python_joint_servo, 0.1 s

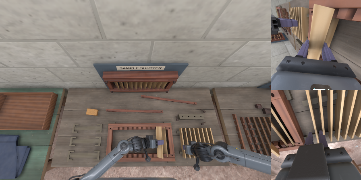R joints 23 77 -98 120 -20 -40 105, 119 -357 89, 0 -1 -100, 0 -100 1, 23. L joints -16 8 -47 91 -29 -31 68, 156 -166 89, 3 -76 -65, 5 65 -76, 45. Torso joints 636. Base. Head 0 69. Camera 216 0 943, 36 0 -93, 0 -100 0
right.servo_j([0.397, 1.352, -1.702, 2.090, -0.355, -0.701, 1.832])
right.gripper.move(0.023)
left.servo_j([-0.281, 0.140, -0.827, 1.582, -0.507, -0.535, 1.188])
left.gripper.move(0.045)
torso.move(0.636)
base.move(0.000, 0.000, 0.000)
head.move(-0.002, 1.200)

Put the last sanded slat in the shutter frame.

right.servo_j([0.396, 1.353, -1.703, 2.089, -0.355, -0.699, 1.831])
left.servo_j([-0.273, 0.122, -0.831, 1.518, -0.482, -0.491, 1.163])
left.gripper.move(0.035)
